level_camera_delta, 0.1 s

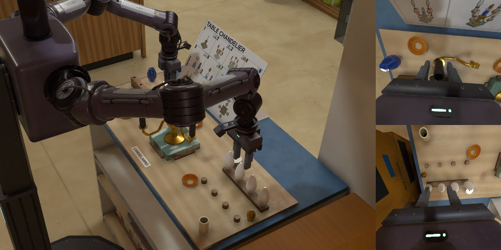R 174 1013 1099, 0 100 0, -52 0 86, 43. L -63 1143 1714, 0 100 0, 50 0 -87, 43. Base. Camera 2022, 1 62 78, 100 -1 0

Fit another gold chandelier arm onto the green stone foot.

R500500500 L500500500500500500460 B500500500
